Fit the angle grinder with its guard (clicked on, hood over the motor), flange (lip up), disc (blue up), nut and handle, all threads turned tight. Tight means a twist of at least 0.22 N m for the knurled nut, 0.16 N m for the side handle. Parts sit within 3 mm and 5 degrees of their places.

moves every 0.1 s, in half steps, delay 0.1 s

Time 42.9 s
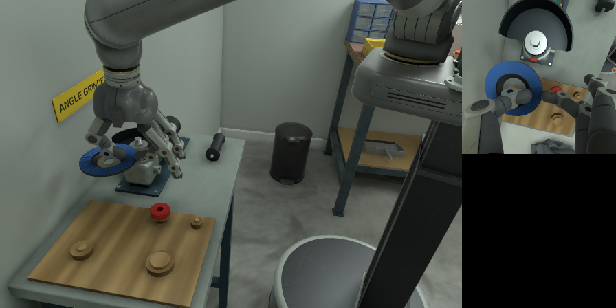C532 R453592393495599512600505498016t500475659i530594676m500514660r470595676e550493394

R517478533500538502500
R518482537502536502500
R519486544502536502500
R519494544502534502500
R518506539502528502500
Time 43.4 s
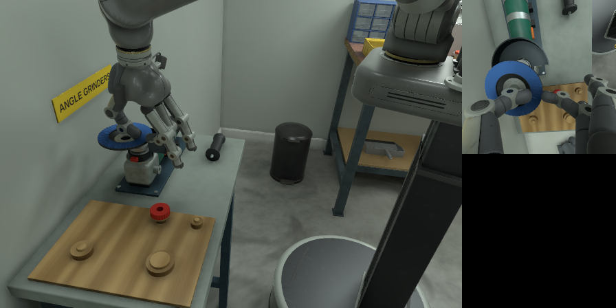C532 R458587403497599514592508462016t500475659i530594676m500514660r470595676e554487394

R512516524502516502500
R505518509500508500500
R500512502
hold
hold
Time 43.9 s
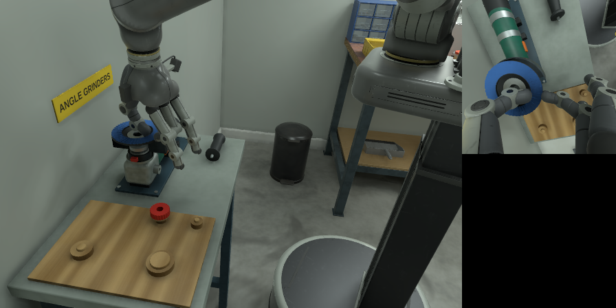C532 R460590409498599514585509448016t500475659i530594676m500514660r470595676e554487394

hold
R500502498t500511493m500488494
R501506496502500500500
R501508494
R501508496
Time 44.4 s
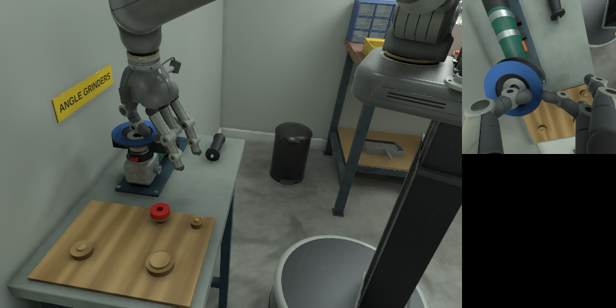C532 R461591408498599515585509448016t500475659i530594676m500515661r470595676e554488393

R500510500
R500510502
R500510500
R500510500
R502510500
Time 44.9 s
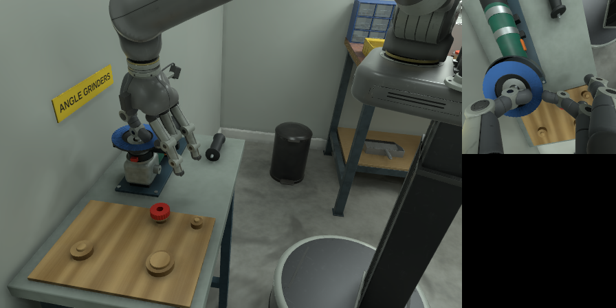C532 R460594408498599515585509449016t500476658i530594676m500515661r470595676e554490393

R502508502
R500508500
hold
hold
R500498500
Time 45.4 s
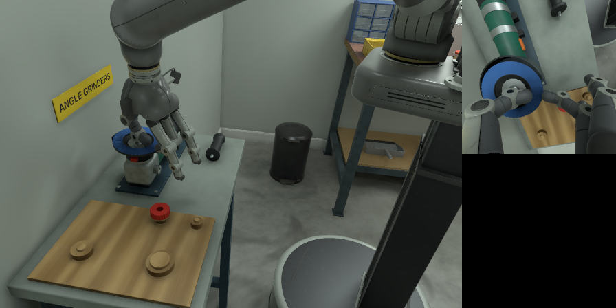C532 R460596408498599515585509449016t500476658i530594676m500515661r470595676e553491393

hold
hold
R500496502
R499494504
hold
hold
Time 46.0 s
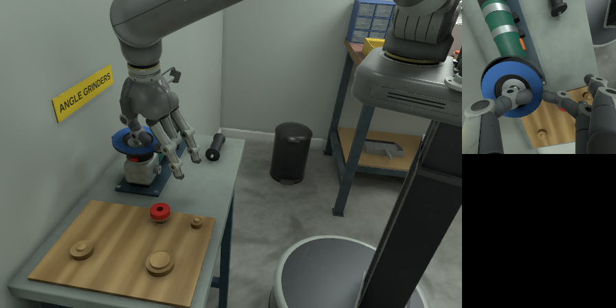C532 R460596408498599515585509449016t500476658i530594676m500515661r470595676e553491393

hold
hold
R500502500
Rt500510495m500486493
R500502500
hold
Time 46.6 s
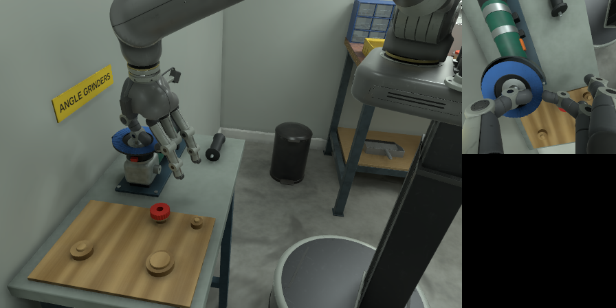C532 R460596408498599515585509449016t500476658i530594676m500515661r470595676e553491393

hold
hold
R500496502
R499494504
hold
hold
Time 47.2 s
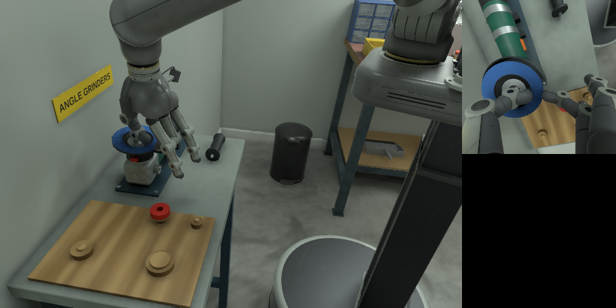C532 R460596409498599515585509449016t500476658i530594676m500515662r470595676e553491393

hold
hold
R502502500
R500504500
R500502500
Rt500509495m500485491
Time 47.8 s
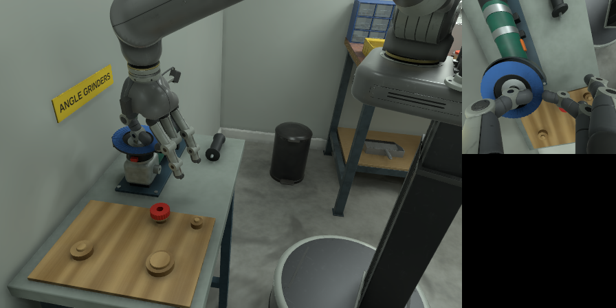C532 R460596409498599515585509449016t500477658i530594676m500516662r470595676e553491393

hold
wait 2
R500498498
R500496498
R500496498
hold
